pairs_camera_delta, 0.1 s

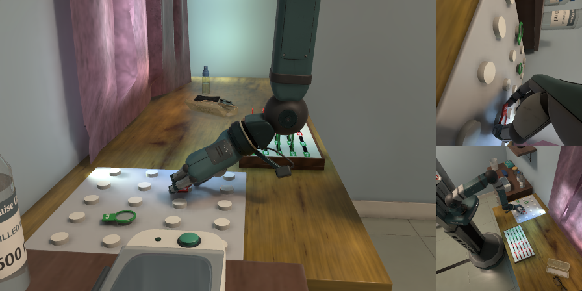R -62 77 787, -48 46 74, -76 21 -62, 26, tips 15 19 124, 15 75 126, 6 44 74. Base. Camera 354, 0 -94 -33

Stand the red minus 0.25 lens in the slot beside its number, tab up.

position x=+14 y=+2 z=+1 rotation rx=+3.4 ry=-3.0 rz=+2.7 grip=-6 thumb thumb_x=+0 thumb_y=+4 thumb_z=+0 index index_x=+0 index_y=-5 index_z=+0 middle middle_x=+1 middle_y=-1 middle_z=+0
